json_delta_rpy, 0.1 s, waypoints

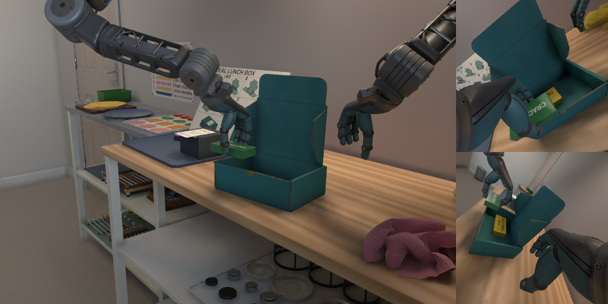R -188 -241 1013, 19 -1 -98, 91 39 17, 60, tips 15 9 125, 21 84 125, 4 84 125, -12 84 122. L -103 31 983, 0 0 -100, -79 61 0, 45, tips 15 -16 124, 21 -75 125, 4 -76 125, -13 -76 122. Base. Camera -1119 -41 1250, 96 9 -27, 9 -100 0

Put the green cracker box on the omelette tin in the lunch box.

{"right": {"position": {"x": 1.2, "y": -0.8, "z": 0.8}, "thumb": {"thumb_x": 0.0, "thumb_y": -0.2, "thumb_z": 0.0}, "index": {"index_x": 0.0, "index_y": 0.2, "index_z": 0.0}, "middle": {"middle_x": 0.0, "middle_y": 0.1, "middle_z": 0.0}, "ring": {"ring_x": 0.1, "ring_y": -0.5, "ring_z": -0.1}}, "left": {"position": {"x": 33.1, "y": -72.3, "z": -6.4}, "rotation": {"roll": -0.1, "pitch": 0.3, "yaw": 0.2}, "grip": 0.31, "thumb": {"thumb_x": 0.4, "thumb_y": -9.0, "thumb_z": -1.3}, "index": {"index_x": -0.1, "index_y": 5.6, "index_z": -0.8}, "middle": {"middle_x": 0.1, "middle_y": 1.5, "middle_z": -0.9}, "ring": {"ring_x": 0.2, "ring_y": 1.2, "ring_z": 0.5}}, "base": {"forward": 0.5, "left": -0.2, "turn_left": 0.0}}
